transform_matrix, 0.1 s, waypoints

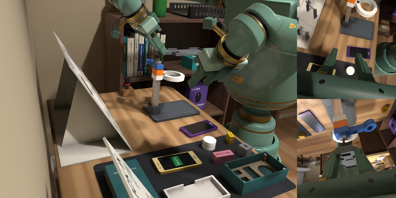R 452 -64 241, -63 0 -78, -1 -100 0, 34. L 443 153 206, 1 -64 -76, -100 0 -2, 40. Base. Camera 837 647 432, -40 -81 -42, -90 42 5
right matrix: 0.777 -0.008 -0.629 0.452 -0.008 -1.000 0.003 -0.064 -0.629 0.003 -0.778 0.241; gripper: 0.034
left matrix: -0.013 -1.000 0.012 0.443 -0.764 0.002 -0.645 0.153 0.645 -0.018 -0.764 0.206; gripper: 0.040
base: 0.000 0.000 0.000

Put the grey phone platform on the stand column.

right matrix: 0.772 -0.017 -0.636 0.453 -0.016 -1.000 0.008 -0.064 -0.636 0.004 -0.772 0.241; gripper: 0.022
left matrix: -0.017 -1.000 0.003 0.443 -0.768 0.011 -0.640 0.154 0.640 -0.013 -0.768 0.206; gripper: 0.041
